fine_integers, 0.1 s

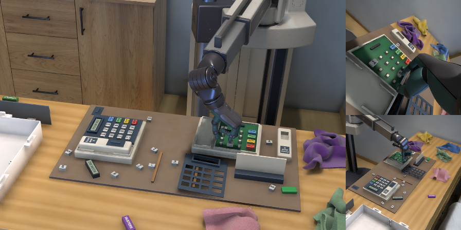R 626 -248 76, -3 -14 -99, 21 97 -14, 11, tips 15 27 122, 15 68 123, 6 36 87, -9 31 78, -18 32 70. Base. Camera 1940 -592 1025, -83 11 -54, 11 99 3
62551,-24824,7557,-3343,-31045,2182,1065,1492,2664,12178,1502,6835,12272,640,3623,8718,-902,3138,7818,-1838,3202,7023,0,0,0

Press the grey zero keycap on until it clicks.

62582,-24834,7541,-3343,-31039,2181,1084,1432,2697,12234,1451,6810,12273,639,3620,8724,-868,3126,7706,-1765,3257,7045,0,1,0
